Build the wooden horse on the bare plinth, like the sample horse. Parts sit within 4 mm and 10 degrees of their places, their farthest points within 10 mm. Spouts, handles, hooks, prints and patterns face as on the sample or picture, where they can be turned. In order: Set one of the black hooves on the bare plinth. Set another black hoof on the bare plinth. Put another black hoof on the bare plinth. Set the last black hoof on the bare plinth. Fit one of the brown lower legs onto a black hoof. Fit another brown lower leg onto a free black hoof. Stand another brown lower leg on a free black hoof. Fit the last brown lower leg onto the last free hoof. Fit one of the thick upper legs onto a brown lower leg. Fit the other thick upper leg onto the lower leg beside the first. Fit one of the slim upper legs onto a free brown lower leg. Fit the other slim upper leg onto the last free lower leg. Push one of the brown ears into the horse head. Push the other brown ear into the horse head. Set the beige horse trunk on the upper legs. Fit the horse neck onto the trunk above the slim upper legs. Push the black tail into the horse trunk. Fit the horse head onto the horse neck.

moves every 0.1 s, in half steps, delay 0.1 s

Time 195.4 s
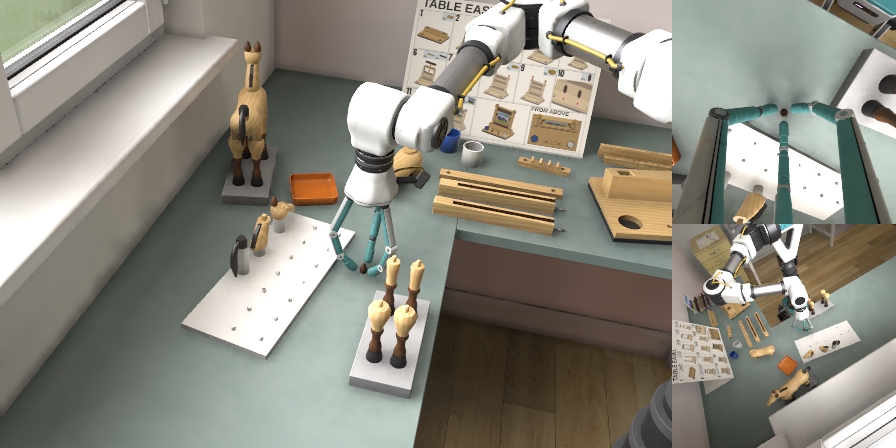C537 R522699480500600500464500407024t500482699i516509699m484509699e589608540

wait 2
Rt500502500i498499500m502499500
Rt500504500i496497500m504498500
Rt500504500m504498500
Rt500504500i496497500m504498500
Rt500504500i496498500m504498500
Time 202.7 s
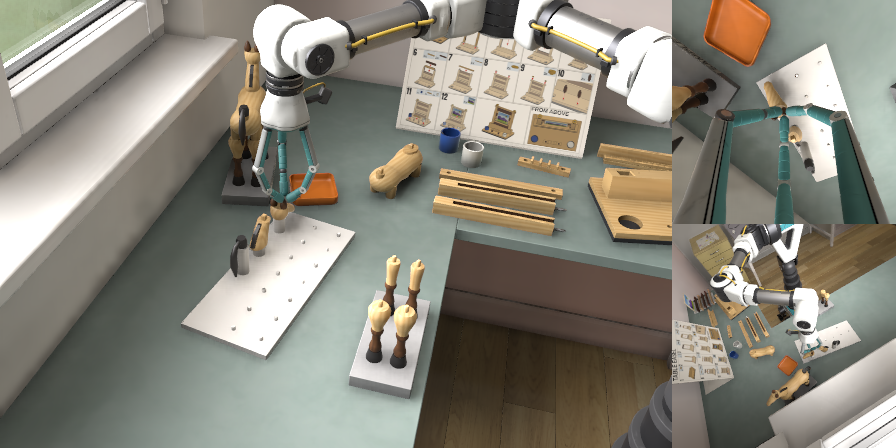C537 R488677504500600500514500401008t500489698i509506699m492505699e576598532

R581474572500510500500t500488501i511506501m489506501
R592482584500510500500t500483501i514508501m485508501
R597492589500512500500t500481501i516509501m483509501e600500552
R597496589500512500500t500482500i516509500m483509500
R596502587500512498500t500482500i516509500m484509500
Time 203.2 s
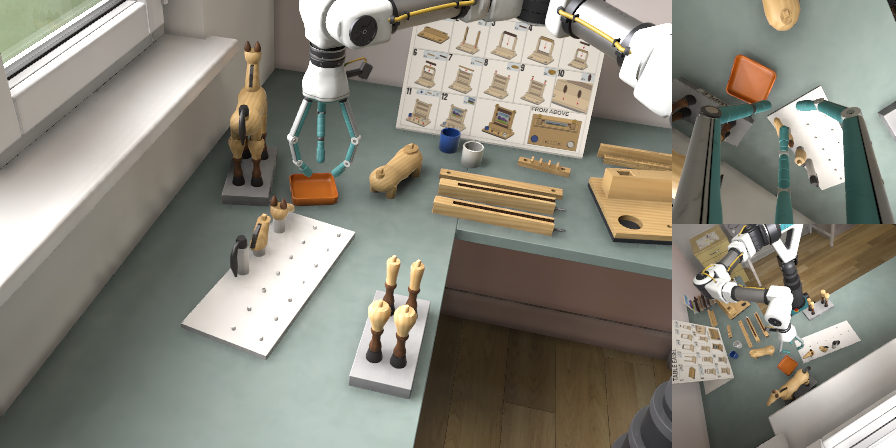C537 R506674522499600500506500400054t500466700i528517700m472516700e597597544

R596504587502510498500t500483500i516509500m484509500
R596508587502510498500t500487500i513507500m487508500
R597510589502510500500
R595514588500512500500
R592518584500512500500t500499500
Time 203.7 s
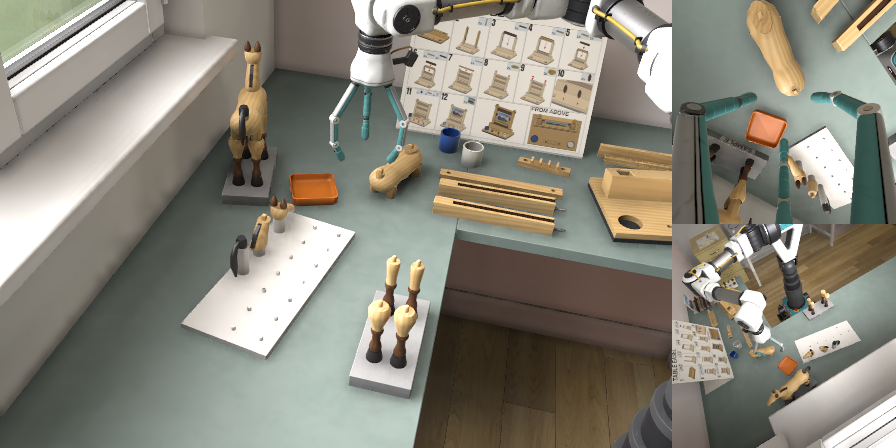C537 R527677542499600500498500400093t500447699i546526700m454527700e620601550

R574526567500510498500
R556528548
R532522526502504500500
hold
hold
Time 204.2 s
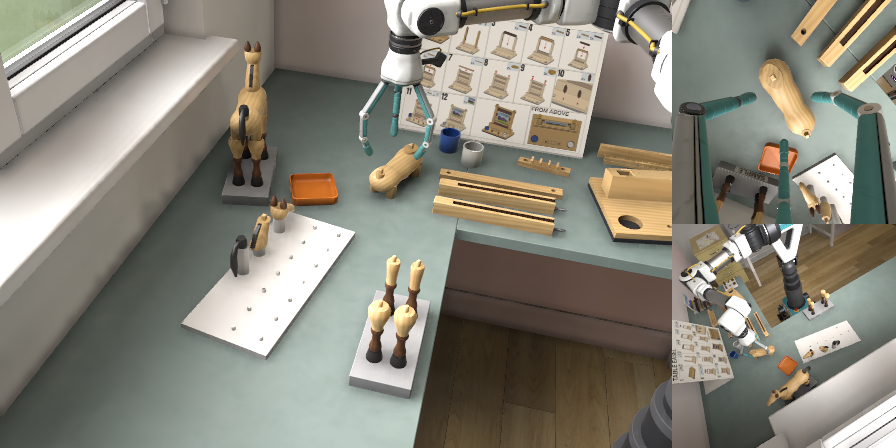C537 R538682553500600500492500400094t500447699i546526700m454527700e631603551

R499496496500500500500
hold
hold
R502496498
hold
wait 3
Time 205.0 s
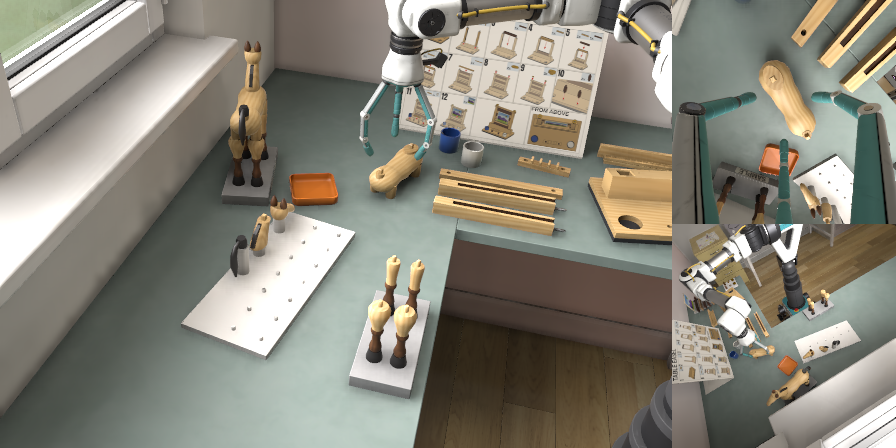C537 R538682553500600500492500400094t500447699i546526700m454527700e631603551

R502520498
R500544500
R500564500
R500566500e490508500
R502556498
R502542498
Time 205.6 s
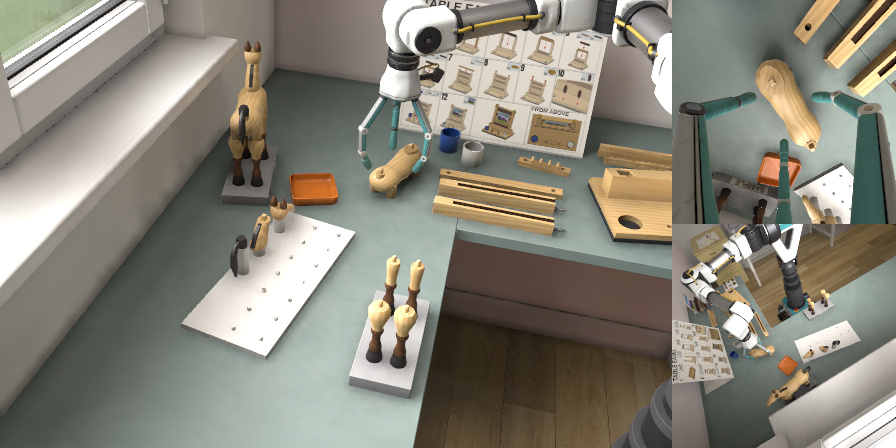C537 R538693553500600500493500400094t500447699i546526700m454527700e629605551

R502524498
hold
hold
hold
Rt500503500i498499500m502499500
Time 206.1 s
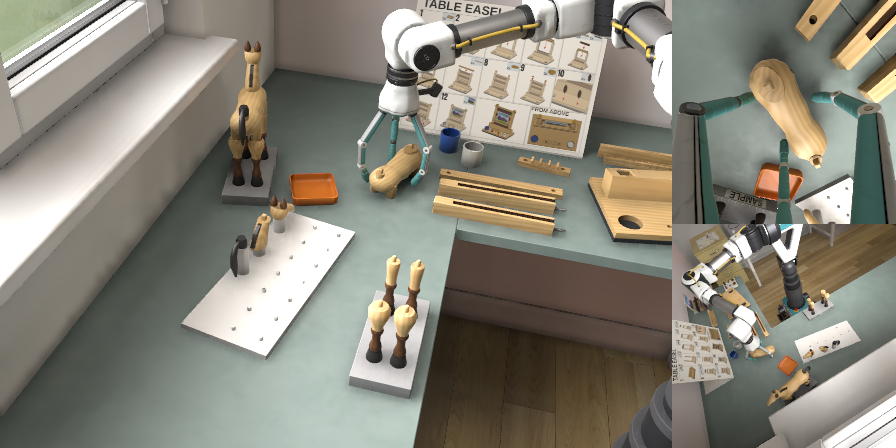C537 R538697553500600500492500400094t500447699i546526700m454527700e629605551

Rt500508500i493496500m507496500
Rt500512500i490494500m510494500
Rt500512500i490494500m510494500
Rt500512500i489494500m510494500
Rt500502500i497499500m503498500
Rt500504499i494497499m506496499
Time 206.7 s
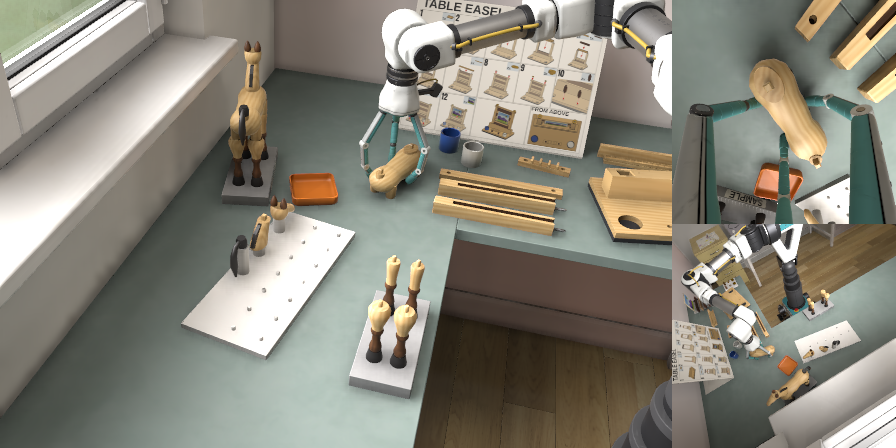C537 R538697553500600500492500400063t500464700i533519700m467519700e629605551

hold
Rt500506500i493496499m506497499
Rt500504500
Rt500504500i494496499
Rm503499500
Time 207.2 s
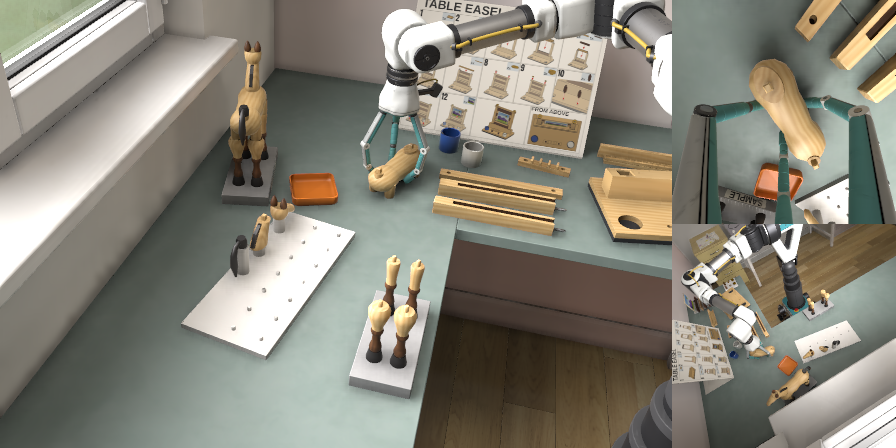C537 R538697553500600500492500400056t500466699i531519700m471516699e629605551

hold
hold
R501470485500498500500
R498444470500496500500
R496420440500492500500
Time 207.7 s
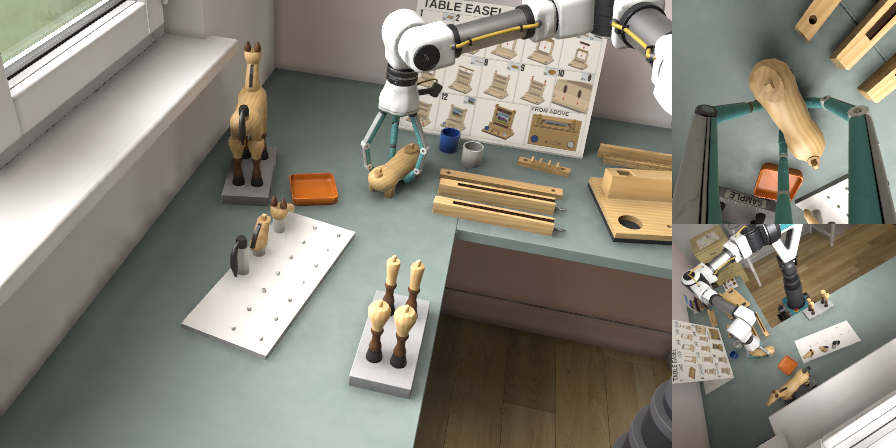C537 R538696552500600500493500400054t500467699i531519700m472515699e629605551

R495416411500490500500
R493422391500488500500
R493430381500488500500
R492438377500488498500e465478497
R492442373500488498500
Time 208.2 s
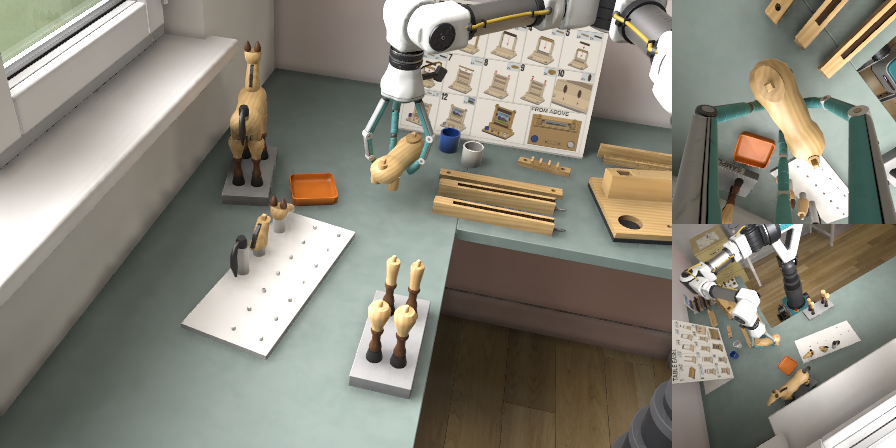C537 R536680532499600500501500400054t500467699i531519700m472515699e626602551

R492446373500490498500
R491450371500490500500
R491454371498488500500
R491454371498488500500e436474486
R493456369498488498500e429468481
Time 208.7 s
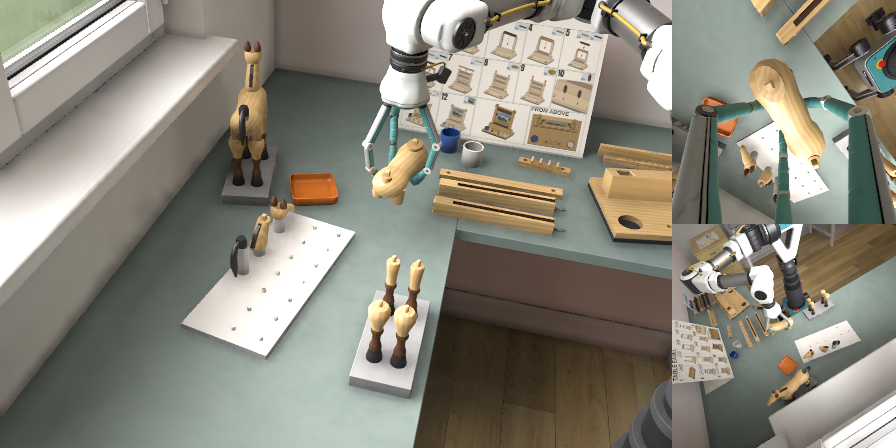C537 R534669505499600500509500400054t500467699i531519700m472515699e613597549

R493458369500490498500e420466475
R493460369500488498500e415472470
R493464369500488500500e411472462
R491464369498488500500e412472458
R490468367498488500500e411470452
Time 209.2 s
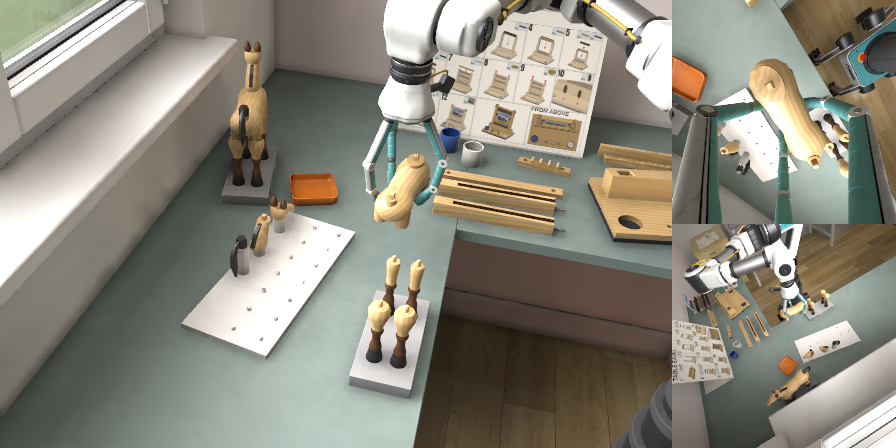C537 R532661477500600501518501402054t500468699i531518700m473514699e594589541

R492472365498488500500e407472443
R492478365498488500500e408472436
R492486367498490500500e409480430
R492498375500490500500e415486431
R495516399500492500500e432500442
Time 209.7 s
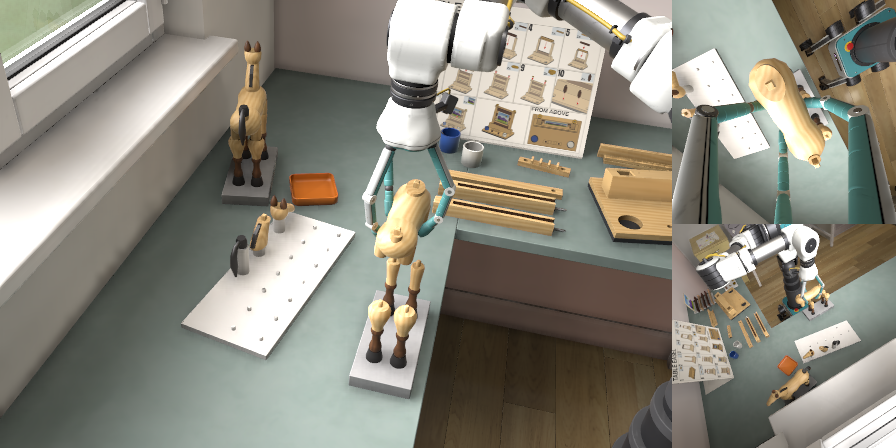C537 R530657449500600500526500403054t500468699i531518700m473514699e573583526

R496530429498494500500e454514460
R501528463498496500500e479516484
hold
hold
hold
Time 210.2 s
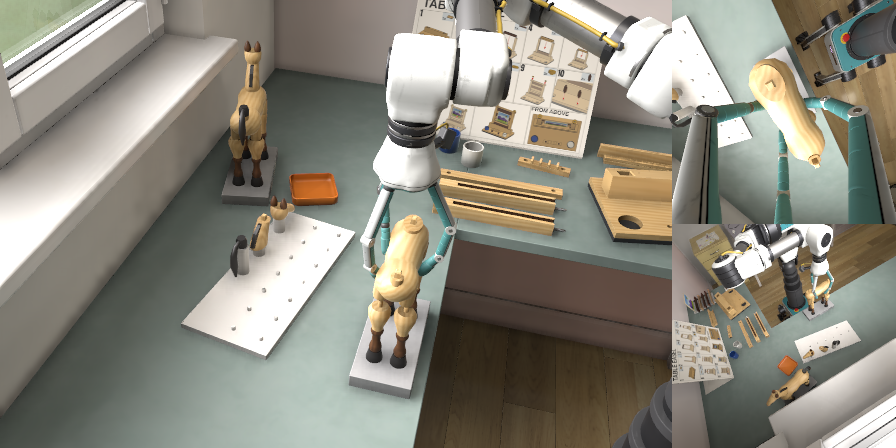C537 R529662437500600500530500405054t500468699i531519700m473514699e566585521

R500502500496500491500
R498506502493500485500
R496510503493500485500
R498510500
R502510498
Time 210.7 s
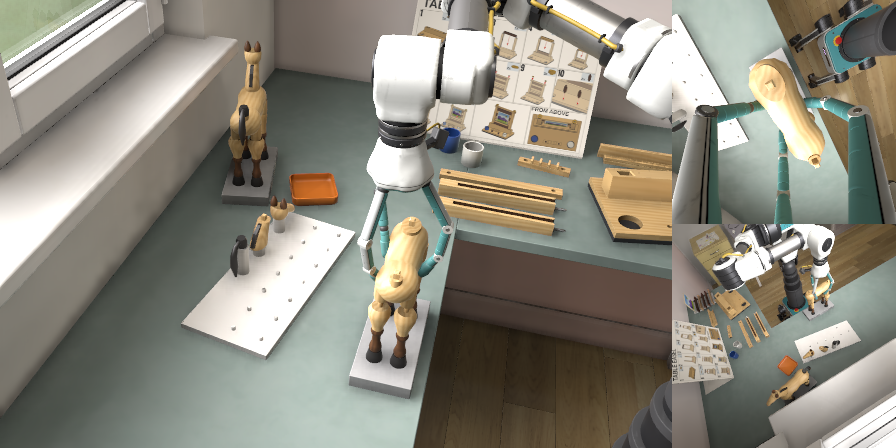C537 R529663438507600497530495405054t500468699i531518700m473514699e566587521

R504510497
R502510498502500500500
R502512498
hold
R502504498
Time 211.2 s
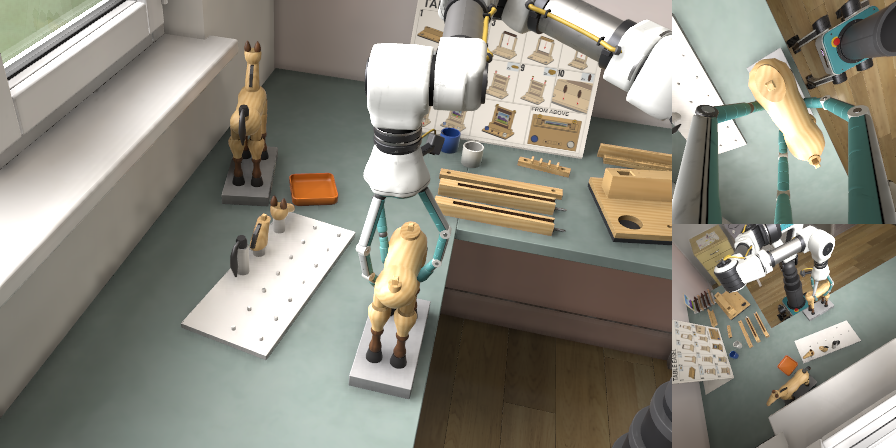C537 R529666438508600497530495405053t500468699i531518699m473514699e565589521

hold
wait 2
Rt500498500i498498500m498502500
Rt500492500i503502500m493506500
Rt500488500i507504500m490508500
Rt500489501i508504500m490507501
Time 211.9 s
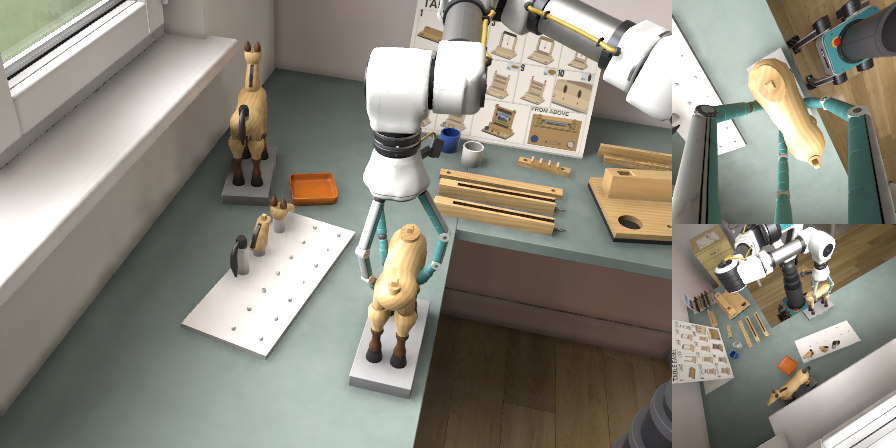C537 R530667438508600497530495405060t500463699i532519700m469518699e565589521

Rt500495500i505503500m494503500
Rt500499500i502501500m497502500
hold
R502496498m500501500
R497476496502500502500
R495454495503502506500
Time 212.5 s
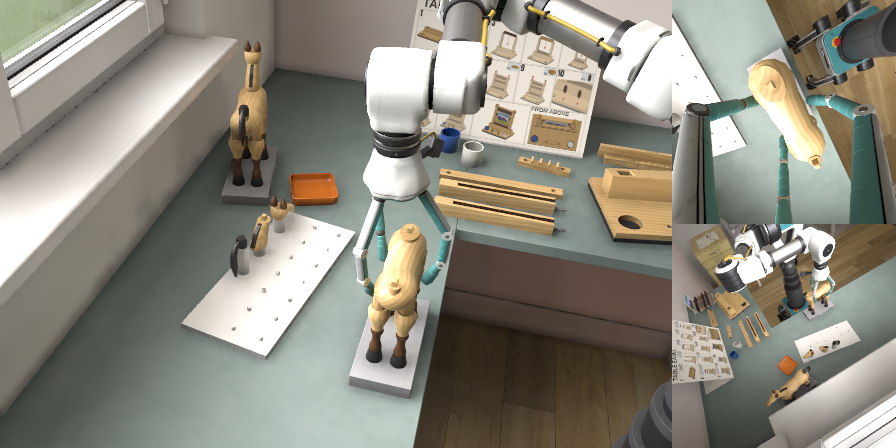C537 R529666438508600497530495405076t500456699i538522700m461522699e565588521

R508434490506502509500
R528432488508504509500
R546446487508504509500e514454499
R552466484507504507500
R538488488
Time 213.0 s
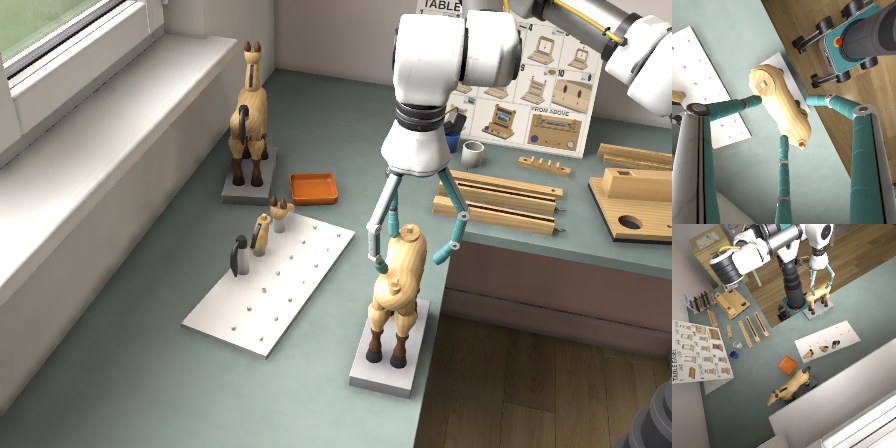C537 R534654436501600502527502404076t500456699i538522700m461523699e567579520

R521502492
R505510495
R501510496
R501510496
R501514496
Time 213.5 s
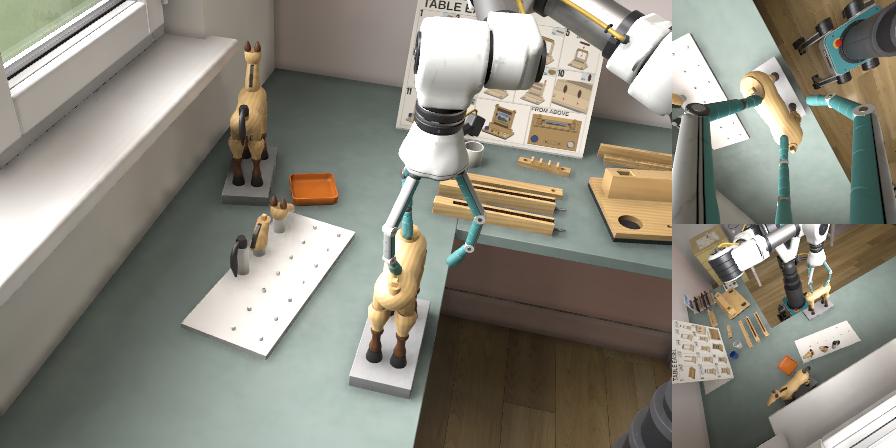C537 R537655435500600503527503404076t500455699i538522700m461522699e567579519

R501516496
R501514496m500500501
R502504498t500501501
R502492498
R502490500
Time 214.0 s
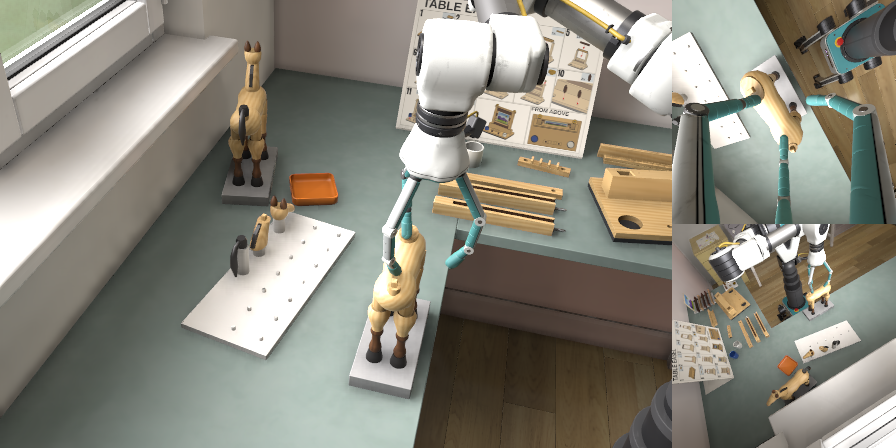C537 R537655435500600503527503404076t500455699i538522700m462522699e566579519

Rt500501501
hold
Rt500500499
Rt500500499
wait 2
R494476503498500500500t500505500i495497500m505497500
